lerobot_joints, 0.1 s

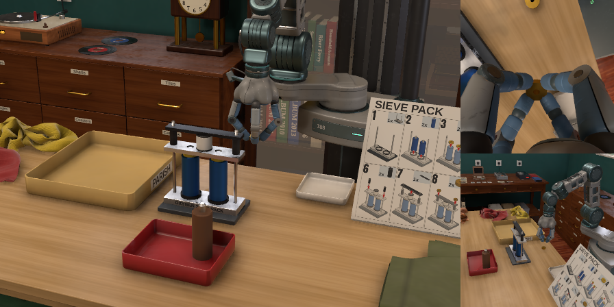R joints 58 -69 5 123 0 52 -106, 453 -81 150, 1 0 -100, -46 89 0, 21, tips 0 -21 154, 20 0 155, 0 19 154, -20 0 155. Torso joints 588. Base. Camera 1859 668 777, -79 -46 -39, -51 86 1
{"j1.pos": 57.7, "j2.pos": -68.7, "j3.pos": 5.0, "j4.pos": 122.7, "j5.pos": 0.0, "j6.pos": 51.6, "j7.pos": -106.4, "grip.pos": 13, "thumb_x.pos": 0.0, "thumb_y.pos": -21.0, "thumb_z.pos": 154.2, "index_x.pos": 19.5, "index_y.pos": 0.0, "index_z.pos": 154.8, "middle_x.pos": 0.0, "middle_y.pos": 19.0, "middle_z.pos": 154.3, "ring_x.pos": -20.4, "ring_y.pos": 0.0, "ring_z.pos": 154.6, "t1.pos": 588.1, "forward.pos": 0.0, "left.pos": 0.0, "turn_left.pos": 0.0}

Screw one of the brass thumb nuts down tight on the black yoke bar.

{"j1.pos": 54.4, "j2.pos": -65.0, "j3.pos": 4.2, "j4.pos": 111.5, "j5.pos": 0.2, "j6.pos": 64.4, "j7.pos": -116.5, "grip.pos": 4, "thumb_x.pos": 0.0, "thumb_y.pos": 3.5, "thumb_z.pos": 139.6, "index_x.pos": -18.0, "index_y.pos": 0.0, "index_z.pos": 127.7, "middle_x.pos": 0.0, "middle_y.pos": -16.7, "middle_z.pos": 129.0, "ring_x.pos": 17.8, "ring_y.pos": 0.0, "ring_z.pos": 127.2, "t1.pos": 588.0, "forward.pos": 0.0, "left.pos": 0.0, "turn_left.pos": 0.0}
